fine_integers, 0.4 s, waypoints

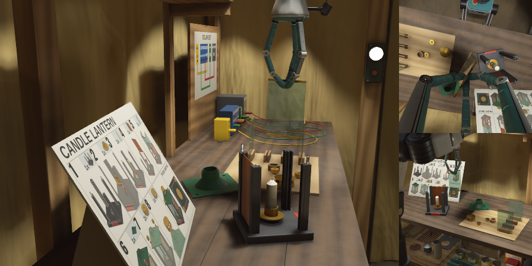R 519 -68 303, 1 -1 -100, 36 93 0, 0, tips 0 -6 199, 4 4 199, -4 4 199. Camera 513 933 402, 21 -95 -22, -98 -21 0
51856,-6801,30258,5776,30756,-46,0,0,-623,19863,402,374,19852,-397,378,19881

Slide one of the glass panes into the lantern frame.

51942,2877,32480,543,31325,-41,2948,-100,1479,18962,-1898,-1523,18452,1950,-1463,18484
